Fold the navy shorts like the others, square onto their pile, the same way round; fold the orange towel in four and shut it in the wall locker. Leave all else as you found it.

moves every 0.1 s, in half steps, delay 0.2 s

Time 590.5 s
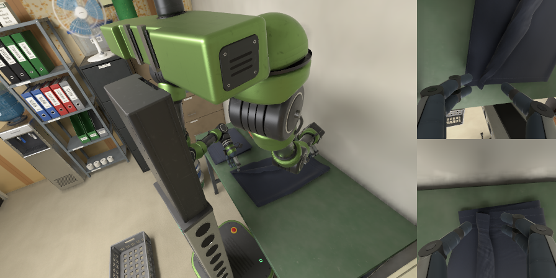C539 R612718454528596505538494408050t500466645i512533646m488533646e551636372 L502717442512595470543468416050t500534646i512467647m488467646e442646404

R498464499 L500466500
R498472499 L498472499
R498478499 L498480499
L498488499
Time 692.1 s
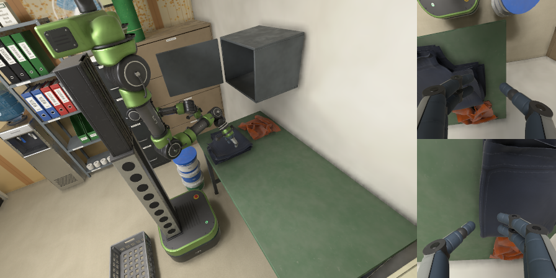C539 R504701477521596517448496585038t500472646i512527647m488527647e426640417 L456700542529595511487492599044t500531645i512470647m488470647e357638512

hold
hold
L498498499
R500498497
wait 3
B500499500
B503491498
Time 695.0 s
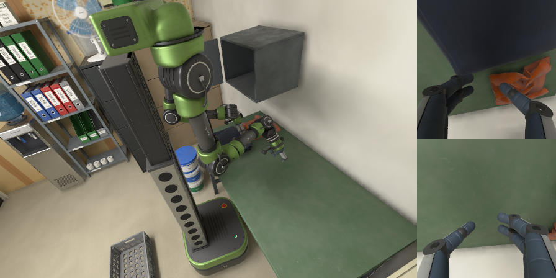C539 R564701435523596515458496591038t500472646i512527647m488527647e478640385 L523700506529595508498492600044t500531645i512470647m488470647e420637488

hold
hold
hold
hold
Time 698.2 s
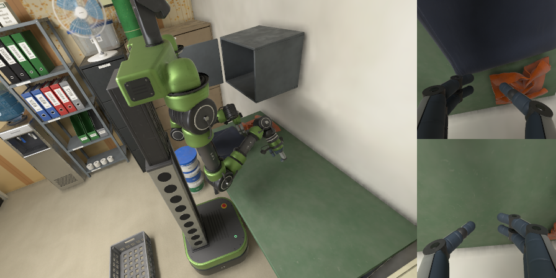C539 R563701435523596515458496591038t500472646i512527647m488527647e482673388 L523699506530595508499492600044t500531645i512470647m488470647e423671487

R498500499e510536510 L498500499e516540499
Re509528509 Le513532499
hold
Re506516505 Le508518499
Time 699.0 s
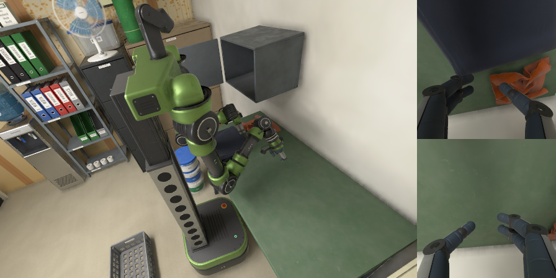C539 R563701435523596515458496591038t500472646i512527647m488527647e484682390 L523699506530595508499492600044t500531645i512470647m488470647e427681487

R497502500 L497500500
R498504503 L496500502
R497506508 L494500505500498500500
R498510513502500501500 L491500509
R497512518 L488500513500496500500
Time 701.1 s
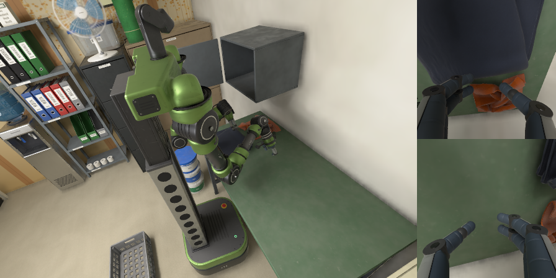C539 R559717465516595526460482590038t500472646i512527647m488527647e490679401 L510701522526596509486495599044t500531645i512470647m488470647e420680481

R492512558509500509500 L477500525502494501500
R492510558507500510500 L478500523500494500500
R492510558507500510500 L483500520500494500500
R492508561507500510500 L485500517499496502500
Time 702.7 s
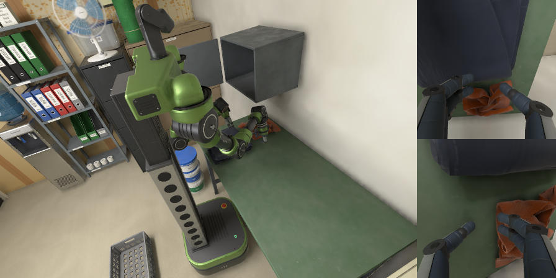C539 R552723506494593537466463586038t500472646i512527647m488527647e503665426 L504701531524597509480496598044t500531645i512470647m488470647e420679476

R492498521502498504500
R495500514
R497498508
hold
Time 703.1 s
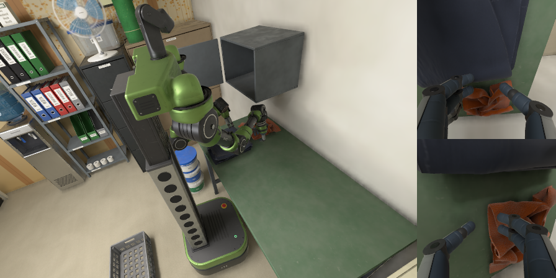C539 R551724511491592538466461586038t500472646i512527647m488527647e504662430 L504701531524597509480496598044t500531645i512470647m488470647e420679476

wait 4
L498498496
hold
hold
R498498496
hold
hold
hold
R498500499
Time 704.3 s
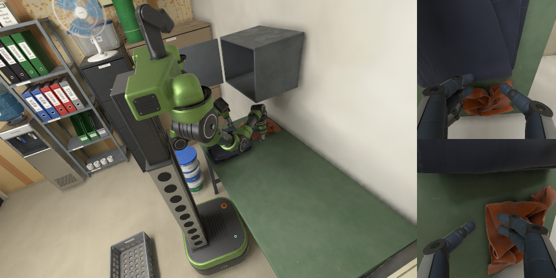C539 R550724511491592538466461586038t500472646i512527647m488527647e504661431 L504701531524597509480496598044t500531645i512470647m488470647e420679476

R497500500
R496502502497498500500
R496502505
R494504508496498502500
R493506510496500502500
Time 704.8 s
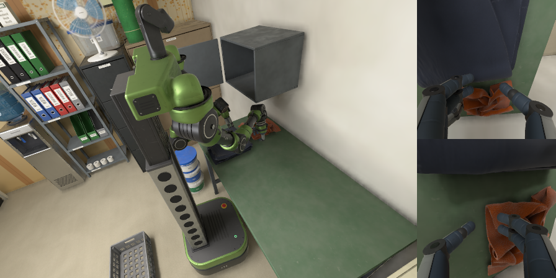C539 R550724512490592537466462586038t500472646i512527647m488527647e505661432 L504701531524597509480496598044t500531645i512470647m488470647e420679476

R492506514493498502500
R492506514493498502500
R491504516493498502500
R489504515
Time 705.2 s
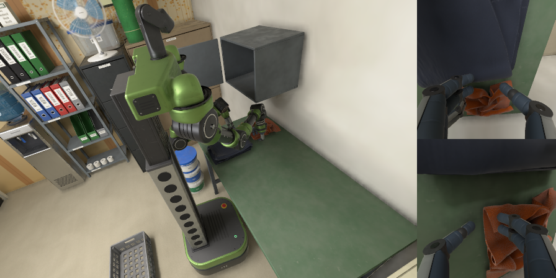C539 R549726514489593534466464587038t500472646i512527647m488527647e506658435 L504701531524597509480496598044t500531645i512470647m488470647e420679476

R490502517
R490502517
R491500519500500500500
R491500516
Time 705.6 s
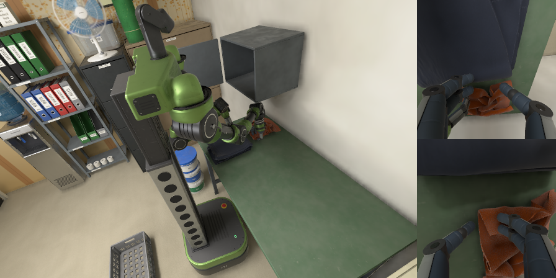C539 R547726517488594532466466587038t500472646i512527647m488527647e507653440 L504701531524597509480496598044t500531645i512470647m488470647e420679476

R493498517
R493498517
R491498519
R491496519
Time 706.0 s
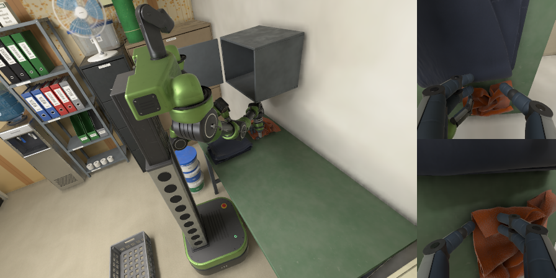C539 R546727520488594532466466588038t500472646i512527647m488527647e507650443 L504701531524597509480496598044t500531645i512470647m488470647e420679476

R493496517
R495496516
R496498512
R497498510
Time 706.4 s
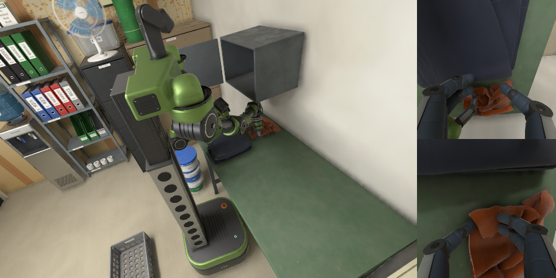C539 R545727524487594532466466588038t500472646i512527647m488527647e508644448 L504701531524597509480496598044t500531645i512470647m488470647e420679476

R496498505
R498498503
hold
hold
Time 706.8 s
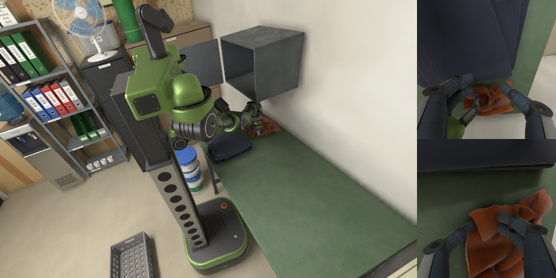C539 R545727526488594532466466587038t500472646i512527647m488527647e509641450 L504701531524597509480496598044t500531645i512470647m488470647e420679476

hold
R500496497t500505500i500496500m500495500
R501496498i500495500m500494500
R504496498t500505500i500495500m500494500
R504498498t500505500i500495500m500494500
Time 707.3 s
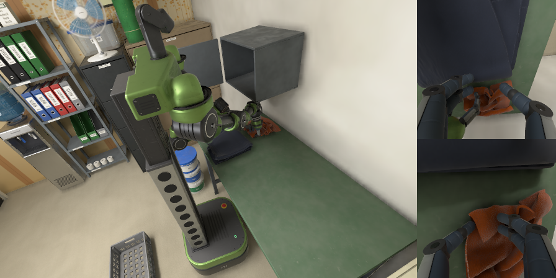C539 R545727526488594532466466588037t500473646i512526647m488526647e509640450 L504701531524597509480496598044t500531645i512470647m488470647e420679476

R504498498t500505500i500495500m500494500
R502498497t500505500i500495500m500494500
Rt500506500i500495500m500494500
Rt500506500i500495500m500494500
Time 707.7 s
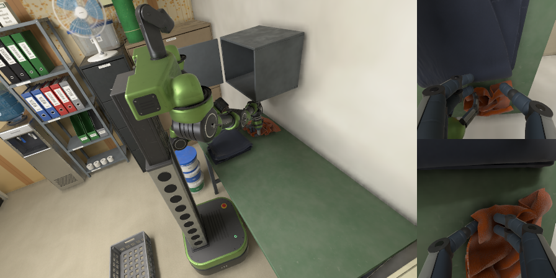C539 R546727526487594532466466587023t500479646i512520647m488518647e510638451 L504701531524597509480496598044t500531645i512470647m488470647e420679476

Rt500506500i500495500m500494500
Rt500506500i500494500m500494500
Rt500506500i500494500m500494500
Rt500506500i500494500m500494500
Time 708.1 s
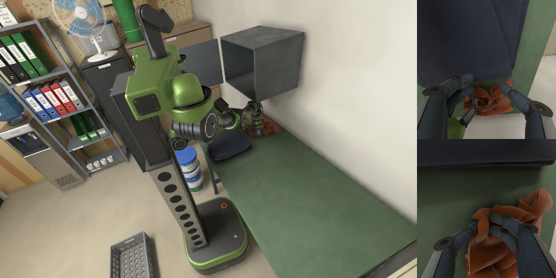C539 R546727526488594532466466587009t500486646i512514647m488511647e510638451 L504701531524597509480496598044t500531645i512470647m488470647e420679476

Rt500506499i500494499m500493499
R500498497t500507499i500493499m500493499
Rt500503499i500493499m500493499
Rt500502499i500493499m500496498
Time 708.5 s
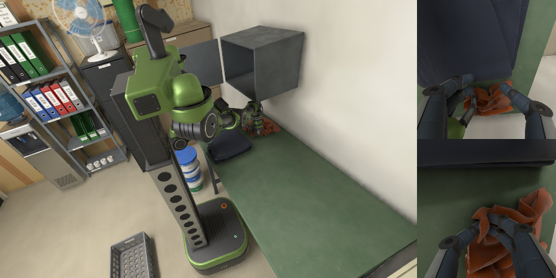C539 R546726526488594532466466587000t500491646i512510647m488507648e510638451 L504701531524597509480496598044t500531645i512470647m488470647e420679476

Ri500492499
Rt500509496i500494497m500492496
Rt500519491i500487493m500484493
Rt500527485i500481489m500477489
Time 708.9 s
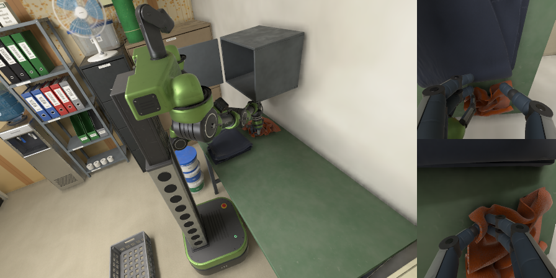C539 R546727526488594532466466587000t500490647i512506648m488506648e510637452 L504701531524597509480496598044t500531645i512470647m488470647e420679476

Rt500528483i500479488m500476487
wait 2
R498496496
R498496493500500497500
R498494486501502496500
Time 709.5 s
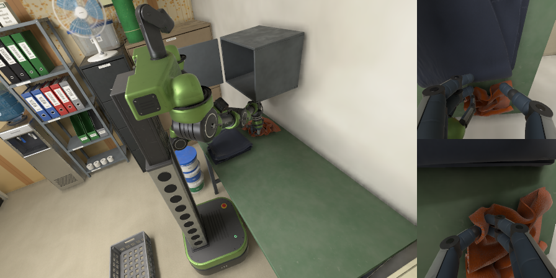C539 R546726526488594532466466587000t500493645i512505647m488504647e510637452 L504701531524597509480496598044t500531645i512470647m488470647e420679476

R498492479500504493500
R498488472503506490500
R499484464502508487500
R500484456502510484500
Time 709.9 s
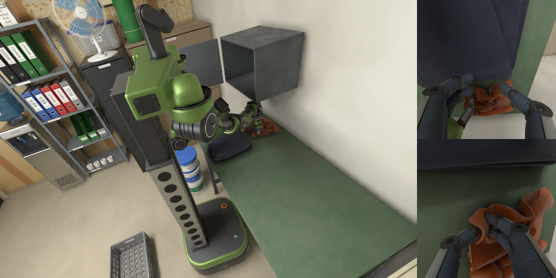C539 R547726524491594532466467588000t500493645i512505647m488504647e508644448 L504701531524597509480496598044t500531645i512470647m488470647e420679476

R503484448502512484500
R507486440501514481500
R508486434501514481500
R510488433501514481500 L500498497
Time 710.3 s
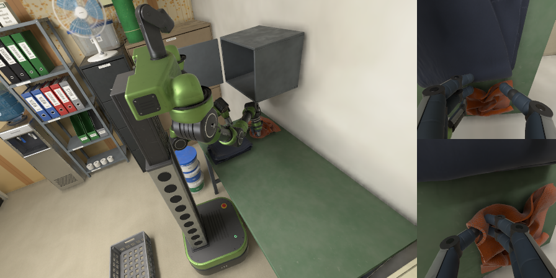C539 R547723516503594533469469590000t500494645i512505647m488504647e501659436 L504701531524597509480496598044t500531645i512470647m488470647e420679476

R512490432500514483500
R514492433500516483500
R514492433500516483500
R514492433501516486500
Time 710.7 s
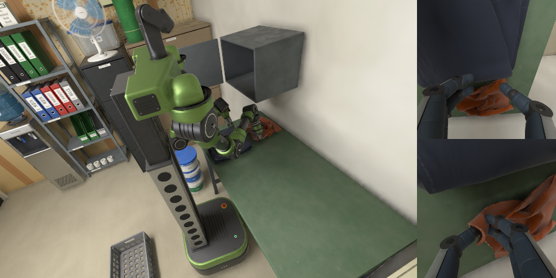C539 R550721506514593533473471592000t500494645i512505647m488504647e498666428 L504701530524597509480496598044t500531645i512470647m488470647e420679476

R516492435501514486500
R516490435502514487500
R516492435502514487500
R518490434502516487500
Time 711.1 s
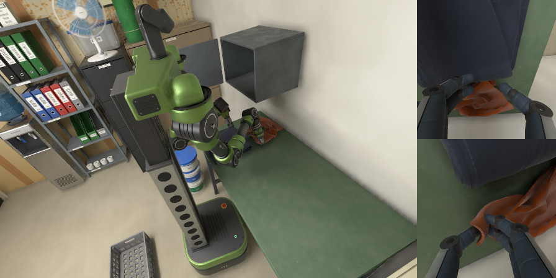C539 R553720495525591532478473594000t500494645i512505647m488504647e494672419 L504701530524597509480496598044t500531645i512470647m488470647e420679476

R518492434501514488500
R518490434501514488500
R518492434503514490500
R520492435504516488500
